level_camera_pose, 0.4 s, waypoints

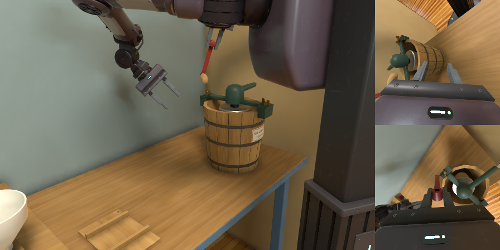R 92 106 1187, -28 96 6, 96 28 8, 24. L -62 271 1010, 69 72 -8, -70 65 -30, 49. Base. Camera 573, -1 34 94, 100 2 0
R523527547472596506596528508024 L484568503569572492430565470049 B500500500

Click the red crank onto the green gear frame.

R533533562479598505573512567012 L485565503553585504419549534049
